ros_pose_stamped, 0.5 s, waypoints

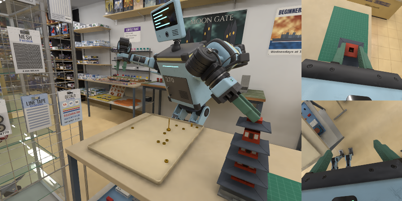R 438 -278 314, 17 0 -98, 0 -100 -1, 110. L 519 716 253, -24 73 -64, 95 32 0, 33. Base. Camera 976 865 386, -58 -78 -25, -81 59 3
right_pose: {position: {x: 0.4382, y: -0.2781, z: 0.3141}, orientation: {x: -0.996, y: 0.002, z: -0.087, w: 0.002}}
right_gripper: {position: 0.1100}
left_pose: {position: {x: 0.5190, y: 0.7156, z: 0.2534}, orientation: {x: -0.530, y: -0.735, z: -0.247, w: 0.344}}
left_gripper: {position: 0.0326}
base: {forward: 0.0000, left: 0.0000, turn_left: 0.000}

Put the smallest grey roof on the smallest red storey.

right_pose: {position: {x: 0.4382, y: -0.2781, z: 0.3140}, orientation: {x: -0.996, y: 0.002, z: -0.087, w: 0.002}}
left_pose: {position: {x: 0.5187, y: 0.7162, z: 0.2405}, orientation: {x: -0.533, y: -0.733, z: -0.248, w: 0.343}}
left_gripper: {position: 0.0000}
base: {forward: 0.0000, left: -0.0001, turn_left: 0.000}
